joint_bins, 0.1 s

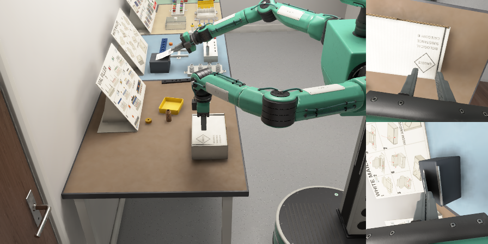R joints 95 54 -132 49 26 10 -4, 838 -656 121, 90 -2 -44, -44 -1 -90, 0. L joints 98 28 -103 83 98 -82 53, 667 129 152, 0 0 -100, 2 100 0, 36. Torso joints 685. Base. Camera 657 1409 1075, 6 -81 -58, -100 -4 -5

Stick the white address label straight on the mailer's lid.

138 134 126 148 125 115 127 0 128 128 128 127 128 128 128 83 128 128 128 128
